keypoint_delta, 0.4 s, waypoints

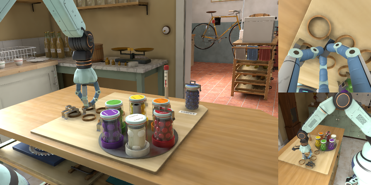R -221 316 894, 0 100 0, 89 0 -46, 13, tips 0 -11 143, 15 5 145, -16 5 145. Base. Camera 366, -1 30 95, 100 4 0

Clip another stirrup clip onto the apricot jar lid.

R505453497510500494487500506t500501499i488497495m512498495 B501501500
